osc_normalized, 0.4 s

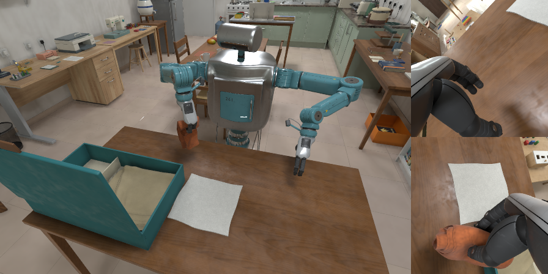R 581 -119 1062, -40 -30 -87, 70 51 -50, 11, tips 10 31 124, 20 56 125, 4 59 125. L 529 347 902, 0 0 -100, -100 0 0, 64, tips 15 -7 124, 21 -86 125, 4 -86 126. Base. Camera 1305 206 1592, -75 -26 -60, -31 95 -2

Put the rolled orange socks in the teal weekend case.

[0.157, -0.215, 0.030, 0.017, -0.049, -0.283, 1.00, 0.000, 0.000, 0.000, 0.000, 0.000, 0.000, 0.000, 0.000, 0.000, 0.000, 0.000, 0.000, 0.000, 0.000, 0.000, -0.34, 0.000, 0.000, 0.000, 0.000, 0.000, 0.000, 0.000, 0.000, 0.000, 0.000, 0.000, 0.000]
